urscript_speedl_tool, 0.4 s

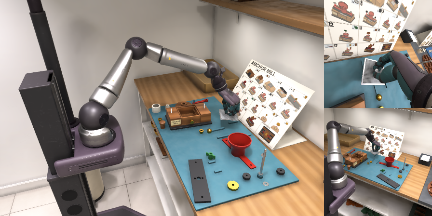R 294 651 1027, -7 99 10, 88 10 -46, 6, tips 15 34 124, 24 54 126, 7 56 126, -10 42 57, -22 42 51. Base. Camera 748, -3 51 86, 100 5 0

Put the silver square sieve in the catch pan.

speedl(in_tool([-0.025, -0.218, -0.031, -0.11, -0.07, -0.40]), a=5)
rq_move(255)
set_thumb([0.000, 0.000, 0.000])
set_index([0.000, 0.000, 0.000])
set_middle([0.000, 0.000, 0.000])
set_ring([0.000, 0.000, 0.000])
set_little([0.000, 0.000, 0.000])
set_base([0.000, 0.000, 0.000])
